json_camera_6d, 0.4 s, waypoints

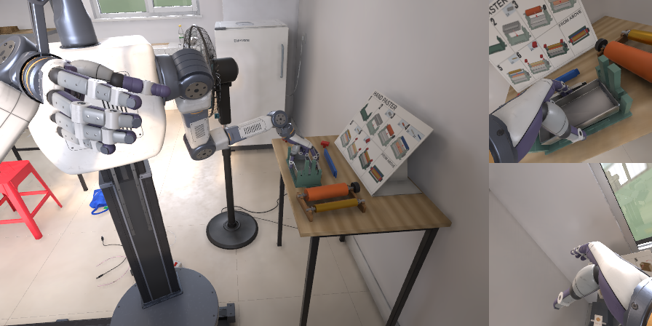R -107 -72 317, 98 17 8, 1 37 -93, 96, tips 15 -12 123, 21 106 124, 4 106 125, -13 107 122, -28 104 102. L 243 6 1191, 6 92 38, -100 7 -3, 86, tips 16 4 124, 24 -98 126, 6 -97 125, -10 -41 59, -22 -39 54. Camera 685, -3 -85 -53
{"right": {"position": [-0.107, -0.072, 0.317], "rotation": [0.187, -0.915, -0.358, 0.007, 0.365, -0.931], "gripper": 0.096, "thumb": [0.015, -0.012, 0.123], "index": [0.021, 0.106, 0.124], "middle": [0.004, 0.106, 0.125], "ring": [-0.013, 0.107, 0.122], "little": [-0.028, 0.104, 0.102]}, "left": {"position": [0.243, 0.006, 1.191], "rotation": [0.052, 0.376, -0.925, -0.997, 0.074, -0.026], "gripper": 0.086, "thumb": [0.016, 0.004, 0.124], "index": [0.024, -0.098, 0.126], "middle": [0.006, -0.097, 0.125], "ring": [-0.010, -0.041, 0.059], "little": [-0.022, -0.039, 0.054]}}

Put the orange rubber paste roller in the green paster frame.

{"right": {"position": [-0.107, -0.072, 0.317], "rotation": [0.187, -0.915, -0.357, 0.008, 0.365, -0.931], "gripper": 0.096, "thumb": [0.015, -0.012, 0.123], "index": [0.021, 0.106, 0.124], "middle": [0.004, 0.106, 0.125], "ring": [-0.013, 0.107, 0.122], "little": [-0.028, 0.104, 0.102]}, "left": {"position": [0.241, -0.020, 1.173], "rotation": [0.069, 0.375, -0.925, -0.996, 0.082, -0.041], "gripper": 0.086, "thumb": [0.015, 0.004, 0.124], "index": [0.024, -0.098, 0.126], "middle": [0.006, -0.098, 0.125], "ring": [-0.010, -0.040, 0.066], "little": [-0.022, -0.040, 0.058]}}
